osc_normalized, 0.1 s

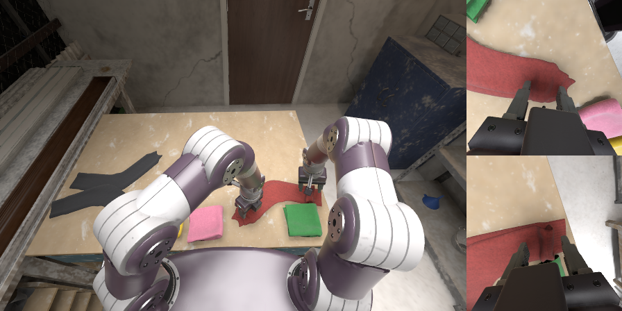R 417 -316 869, -1 -22 -98, -20 -96 22, 60. L 330 -57 855, 0 0 -100, -69 73 0, 49. Base. Head 0 52. Camera 18 -2 1597, 62 0 -79, 0 -100 0

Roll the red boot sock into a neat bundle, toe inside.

[-0.003, -0.008, 0.016, 0.000, 0.000, 0.000, -0.28, 0.006, -0.005, 0.003, 0.000, 0.000, 0.000, -0.03, 0.000, 0.000, 0.000, 0.000, 0.000]
